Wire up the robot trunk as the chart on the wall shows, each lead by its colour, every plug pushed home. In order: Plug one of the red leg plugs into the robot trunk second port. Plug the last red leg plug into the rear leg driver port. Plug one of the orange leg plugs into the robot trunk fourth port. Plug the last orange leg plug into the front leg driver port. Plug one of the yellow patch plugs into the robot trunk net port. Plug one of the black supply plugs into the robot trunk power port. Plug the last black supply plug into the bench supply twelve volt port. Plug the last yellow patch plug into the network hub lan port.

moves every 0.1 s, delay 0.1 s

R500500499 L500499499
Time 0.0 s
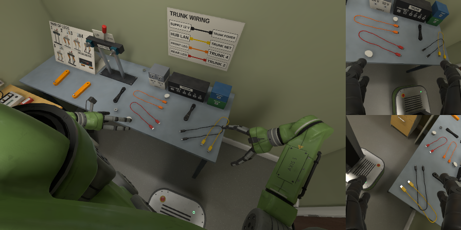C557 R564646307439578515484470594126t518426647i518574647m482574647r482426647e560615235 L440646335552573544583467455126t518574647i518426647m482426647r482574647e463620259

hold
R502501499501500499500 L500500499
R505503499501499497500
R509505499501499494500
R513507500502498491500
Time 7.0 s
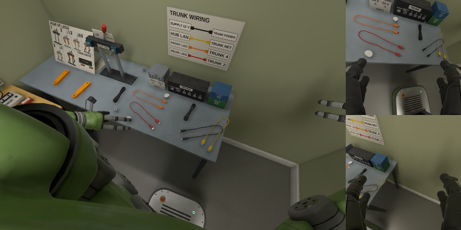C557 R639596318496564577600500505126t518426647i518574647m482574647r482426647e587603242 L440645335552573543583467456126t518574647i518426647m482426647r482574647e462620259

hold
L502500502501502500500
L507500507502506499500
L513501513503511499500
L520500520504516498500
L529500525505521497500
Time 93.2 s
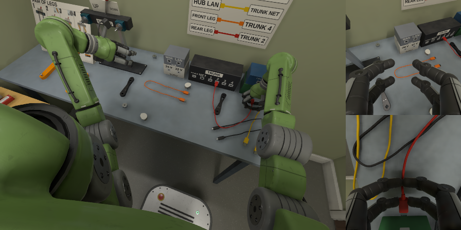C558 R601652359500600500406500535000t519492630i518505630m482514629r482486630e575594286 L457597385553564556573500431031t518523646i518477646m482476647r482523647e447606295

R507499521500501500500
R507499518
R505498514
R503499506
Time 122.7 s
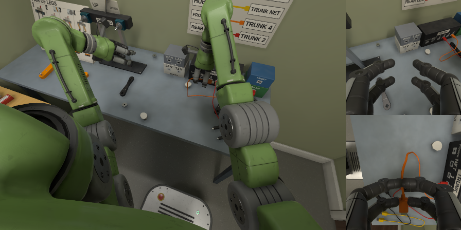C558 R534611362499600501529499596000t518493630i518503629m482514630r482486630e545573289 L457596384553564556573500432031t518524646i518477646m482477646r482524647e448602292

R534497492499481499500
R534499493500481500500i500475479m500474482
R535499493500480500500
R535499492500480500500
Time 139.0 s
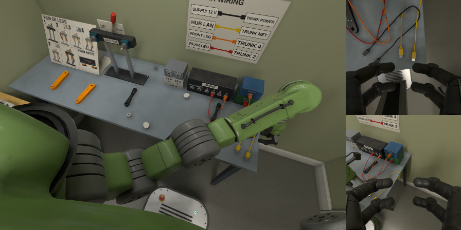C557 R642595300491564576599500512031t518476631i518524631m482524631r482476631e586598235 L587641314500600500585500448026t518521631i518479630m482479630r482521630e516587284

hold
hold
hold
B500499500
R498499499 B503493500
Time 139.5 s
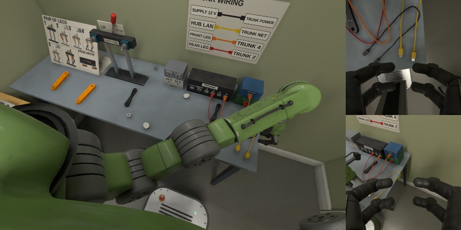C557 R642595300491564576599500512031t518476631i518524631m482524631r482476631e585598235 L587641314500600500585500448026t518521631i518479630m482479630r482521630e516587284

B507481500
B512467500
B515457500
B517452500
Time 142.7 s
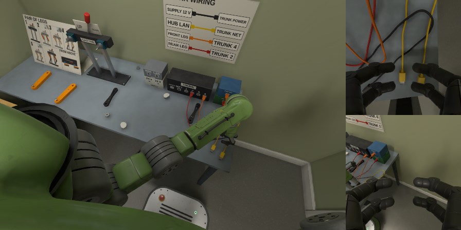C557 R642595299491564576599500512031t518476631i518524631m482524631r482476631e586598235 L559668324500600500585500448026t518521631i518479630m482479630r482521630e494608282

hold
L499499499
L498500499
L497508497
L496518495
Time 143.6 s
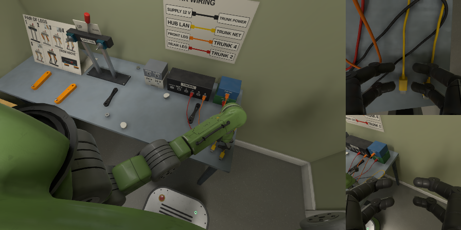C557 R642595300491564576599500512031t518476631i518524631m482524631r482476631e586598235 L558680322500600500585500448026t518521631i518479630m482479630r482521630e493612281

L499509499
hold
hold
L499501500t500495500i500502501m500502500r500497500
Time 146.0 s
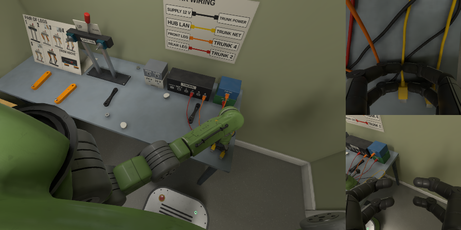C557 R642595300491564576599500512031t518476631i518524631m482524631r482476631e586598235 L558683322500600500585500448000t518504630i518490629m482486630r482514630e493614281

hold
hold
L499495499
L499488499500501500500
L499480499500505500500
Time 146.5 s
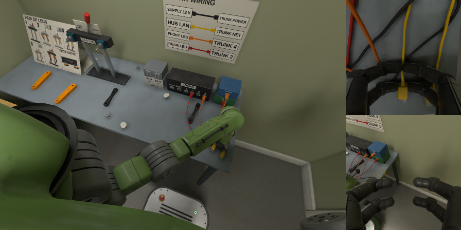C557 R642595300491564576599500512031t518476631i518524631m482524631r482476631e586598235 L558681322500600500585500447000t518504630i518491629m482486630r482514630e493613280

L500475499500509500500
L501471498500514500500
Re501499500 L501469498500518500500e503493501
L501468498500520500500
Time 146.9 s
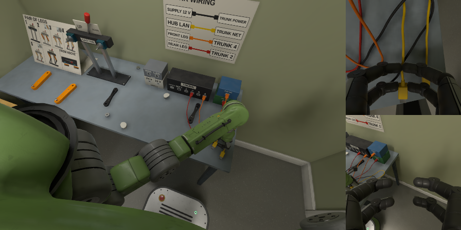C557 R642595300491564576599500512031t518476631i518524631m482524631r482476631e586598235 L558672322500600500576500435000t518504630i518491629m482486630r482514630e492610280

L501467498500519500500
L500467499500519500500
L498468500500519500500
L496469502499520501500i500525482
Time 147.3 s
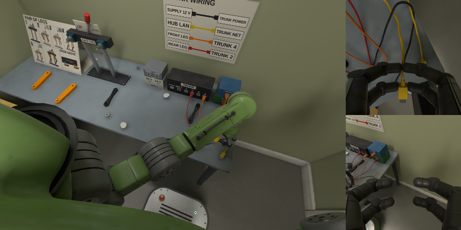C557 R642595300491564576599500512031t518476631i518524631m482524631r482476631e586598235 L559659321501600501555500417000t518504630i518491629m482486630r482514630e493607280

L494469504499519501500
L492470507500519500500
L489472509500519500500
L486475512500519500500
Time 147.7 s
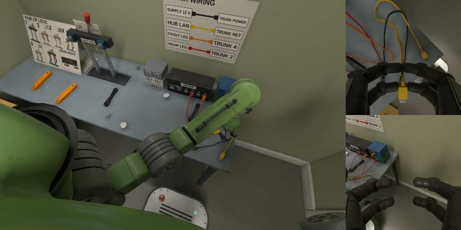C557 R642595300491564576599500512031t518476631i518524631m482524631r482476631e586598235 L556647324501600500531500405000t518505630i518491629m482486630r482514630e493601281

L485477514500519500500
L482481516500519501500
Re501499500 L481484517500520501500e497497508
L480488519500520500500
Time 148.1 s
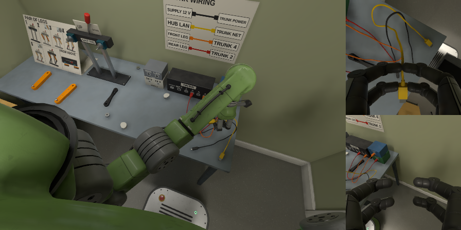C557 R642595300491564576599500512031t518476631i518524631m482524631r482476631e586598235 L550638330500600500503500400000t518505630i518491629m482486630r482514630e492597284

L479491520500519500500
L478494520500519500500
L477495520500519500500
L477498520500519501500
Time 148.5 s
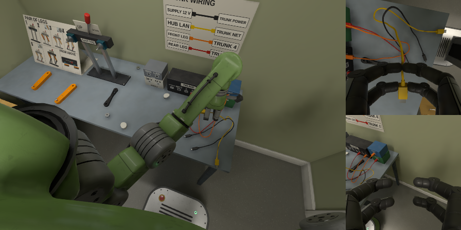C558 R642595299491564576599500512031t518476631i518524631m482524631r482476631e586598235 L542635338501600500475500403000t518505630i518491629m482486630r482514630e489598287

L477499521500519501500
L477499521501519500500
L477499521501519500500
L476500521500519500500
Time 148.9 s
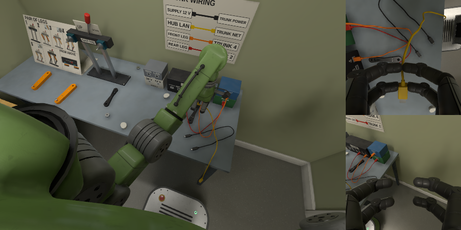C558 R642595299491564576599500512031t518476631i518524631m482524631r482476631e586598234 L533635347500600500450500414000t518505630i518491629m482486630r482514630e487599291

L476500521500519500500e493498511
L476500521501519500500e493495509
Re500500500 L476501521501519500500e493495509
L476503521500519500500e493499512
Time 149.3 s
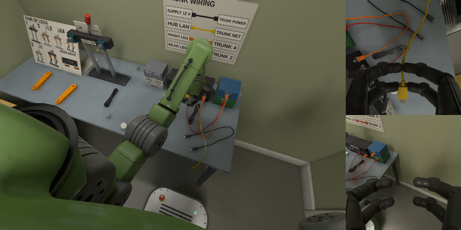C558 R642597299491564576599500512031t518476631i518524631m482524631r482476631e586598234 L524636356500600500428500430000t518505630i518491629m482486630r482514630e484599294

L476504522500519500500e494500513
L476506522501520500500e494500512
L476508521501520500500e493501511
L477511520501519500500e493503511
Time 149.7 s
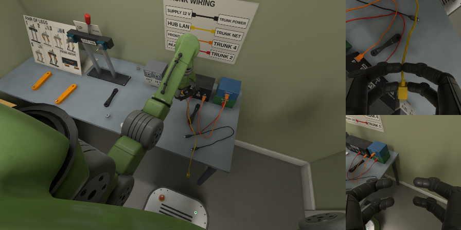C558 R642596299491564576599500512031t518476631i518524631m482524631r482476631e586599234 L514638365500600500412500453000t518505631i518491629m482486630r482514630e481599299

L479514519501519500500e494505510
Re501500501 L481518517501520500500e495512511
L483522515501520500500
L487526512501519500500
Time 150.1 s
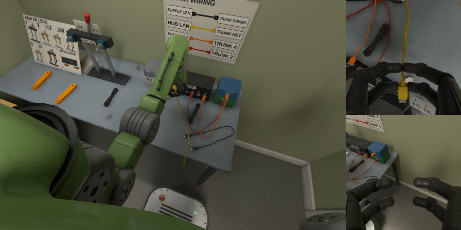C558 R642595299491564576599500512031t518476631i518524631m482524631r482476631e586598234 L506644373500600499402500479000t518505631i518491629m482486630r482514630e479600303

L490529508501519500500
L493530504501519500500m500527482
L495531502501520500500
L497531502500520500500
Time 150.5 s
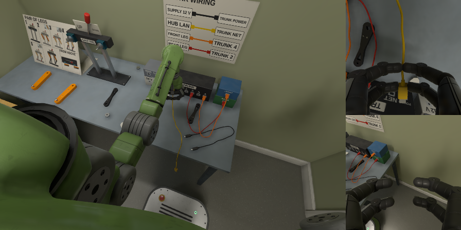C558 R642595299491564576599500512031t518476631i518524631m482524631r482476631e586598234 L503656376500600500400500506000t518505631i518491629m482486630r482514630e477608305

L498531502500519500500m500527481
L499529504501516500500
L499528505501512500500
L501522507501507500500
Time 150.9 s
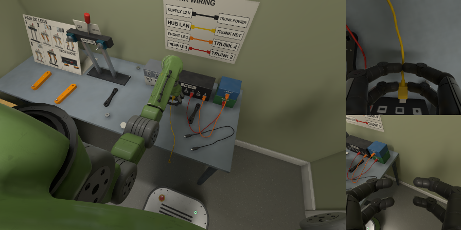C558 R642595299491564576599500512031t518476631i518524631m482524631r482476631e586598234 L502669378500600499405500531000t518505631i518491629m482486630r482514630e477615306

L502516508
L503509509
L502504508
hold
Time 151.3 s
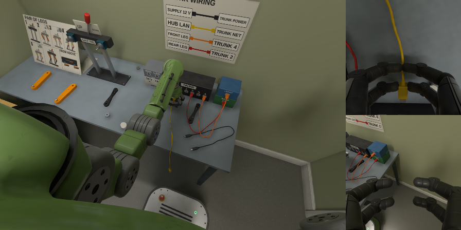C558 R642595299491564576599500512031t518476631i518524631m482524631r482476631e586598234 L503675381500600499406500535000t518505631i518491629m482486630r482514630e478617308

L500499501
hold
hold
hold
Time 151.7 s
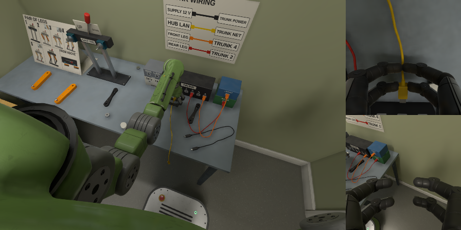C558 R642595299491564576599500512031t518476631i518524631m482524631r482476631e586598234 L504675382500600500406500535000t518505631i518491629m482486630r482514630e478616309

hold
hold
L500500500
hold
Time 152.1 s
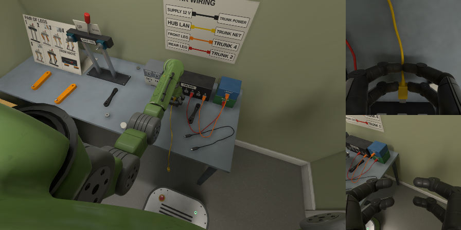C558 R642595299491564576599500512031t518476631i518524631m482524631r482476631e586598234 L504675382500600500406500535000t518505631i518491629m482486630r482514630e478616309

hold
hold
hold
hold
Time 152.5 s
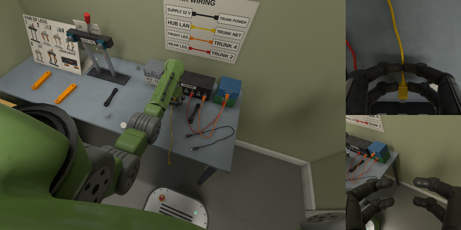C558 R642595299491564576599500512031t518476631i518524631m482524631r482476631e586598234 L504676382500600500406500535000t518505631i518491629m482486630r482514630e478616310

L501498505
L503498511500500499500
L505498516
L505499517501501499500
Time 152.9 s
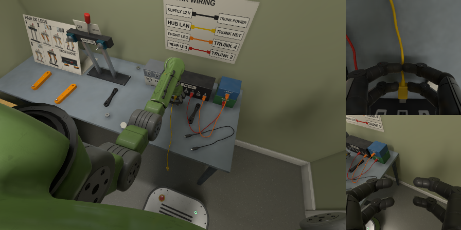C558 R642595299491564576599500512031t518476631i518524631m482524631r482476631e586598234 L505675386500600500406501535000t518505631i518491629m482486630r482514630e479615312

L504499515
L503499511
hold
hold
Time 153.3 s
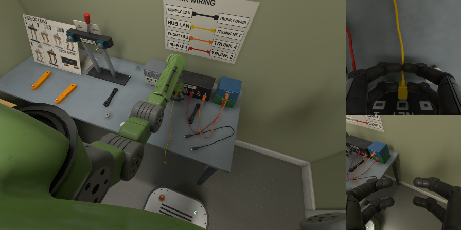C558 R642595299491564576599500512031t518476631i518524631m482524631r482476631e586598234 L507675391501600500407501536000t518505631i518491629m482486630r482514630e481610318

hold
hold
L500500502501499500500
L501501505
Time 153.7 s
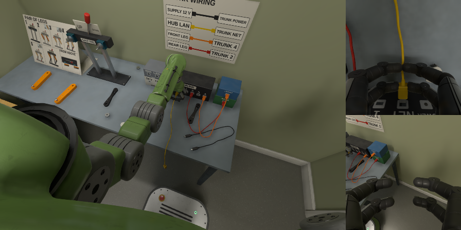C558 R642595299491564576599500512031t518476631i518524631m482524631r482476631e586598234 L507675391501600501407501536000t518505631i518491629m482486630r482514630e481611318

L502500507
L502499507
L502499506500500500500
L501499506
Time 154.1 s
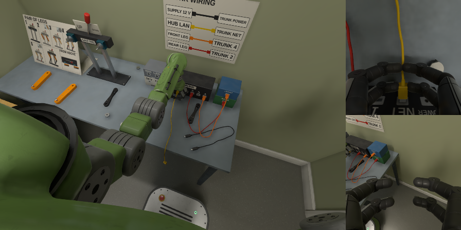C558 R642595299491564576599500512031t518476631i518524631m482524631r482476631e586598234 L508676394501600501406500535000t518505631i518491629m482486630r482514630e482609320

L502498507500500500500
L502498508
L503498509500500500500
L503498510
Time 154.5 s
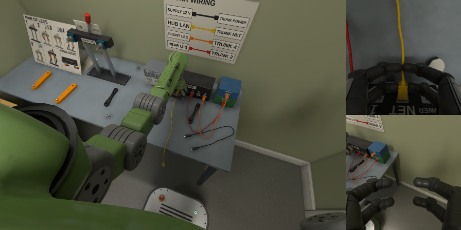C557 R642595300491564576599500512031t518476631i518524631m482524631r482476631e586598235 L509676397500600500406500535000t518505631i518491629m482486630r482514630e483606324

L502498508
hold
L501498504
L500498501
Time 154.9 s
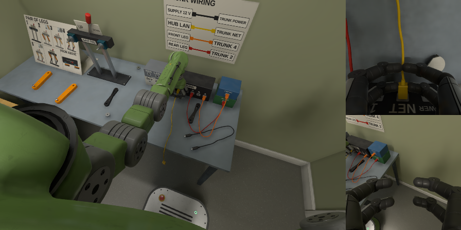C557 R642595300491564576599500512031t518476631i518524631m482524631r482476631e587598236 L509676398500600500406500535000t518505631i518491629m482486630r482514630e484604327

L499498499
L498498497
hold
hold
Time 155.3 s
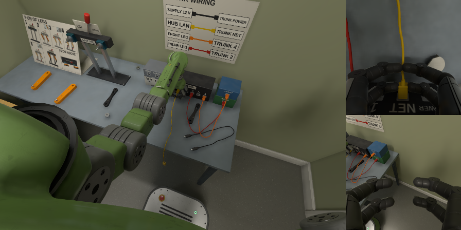C558 R642595299491564576599500512031t518476631i518524631m482524631r482476631e586598234 L509675396500600501406500535000t518505631i518491629m482486630r482514630e483606323

hold
hold
Li500525481
hold
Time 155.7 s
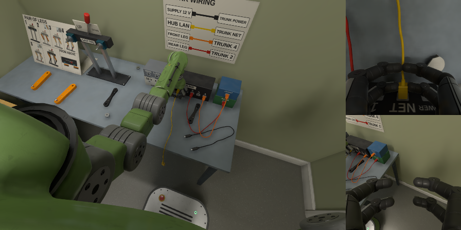C558 R642595299491564576599500512031t518476631i518524631m482524631r482476631e586598234 L509675396500600501406500535000t518505631i518491629m482486630r482514630e483606323

hold
hold
hold
hold
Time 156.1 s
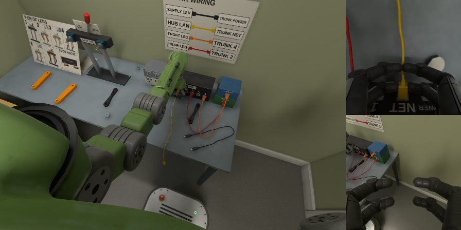C558 R642595299491564576599500512031t518476631i518524631m482524631r482476631e586598234 L509675396500600500406500535000t518505631i518491629m482486630r482514630e483606323

hold
hold
hold
hold
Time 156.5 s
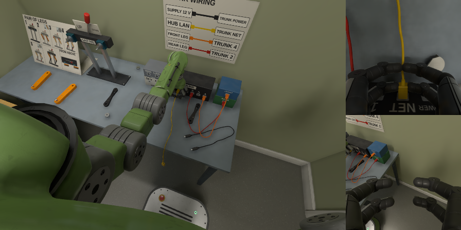C558 R642595299491564576599500512031t518476631i518524631m482524631r482476631e586598234 L509675396500600500406500535000t518505631i518491629m482486630r482514630e483606323

hold
hold
hold
hold
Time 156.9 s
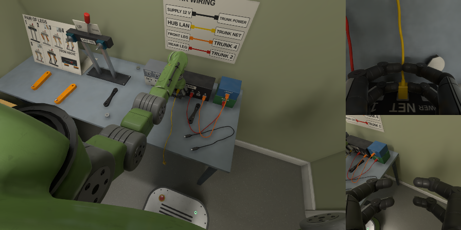C558 R642595299491564576599500512031t518476631i518524631m482524631r482476631e586598234 L509675396500600500406500535000t518505631i518491629m482486630r482514630e483606323

hold
hold
hold
hold
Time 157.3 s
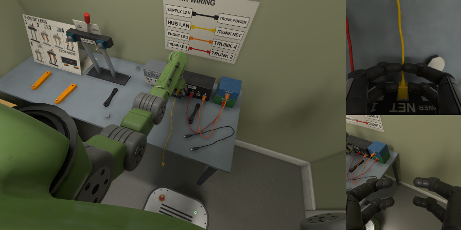C558 R642595299491564576599500512031t518476631i518524631m482524631r482476631e586598234 L509675396500600500406500535000t518505631i518491629m482486630r482514630e483606323

hold
hold
hold
hold
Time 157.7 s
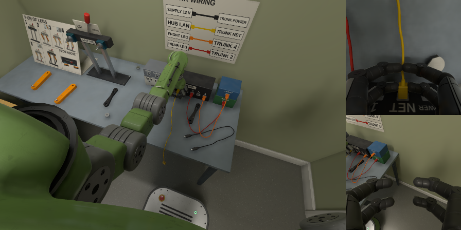C558 R642595299491564576599500512031t518476631i518524631m482524631r482476631e586598234 L509675396500600500406500535000t518505631i518491629m482486630r482514630e483606323

hold
hold
hold
hold
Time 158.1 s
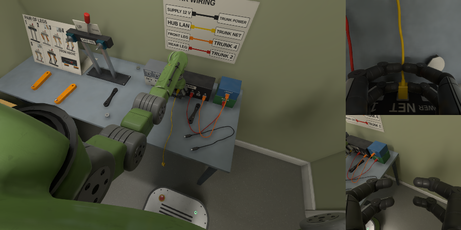C558 R642595299491564576599500512031t518476631i518524631m482524631r482476631e586598234 L509675396500600500406500535000t518505631i518491629m482486630r482514630e483606323

hold
hold
hold
hold
